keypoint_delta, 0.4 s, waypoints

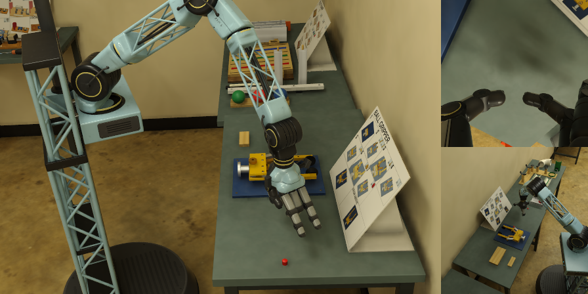R 121 1036 1302, 0 100 1, 51 1 -86, 28, tips 0 -27 158, 30 121 160, 0 24 160, -30 123 158. Camera 1113, -4 52 85, 100 7 0

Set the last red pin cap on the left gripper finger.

R492522390489500480513499516t500500499i500505495m500500500r500501499
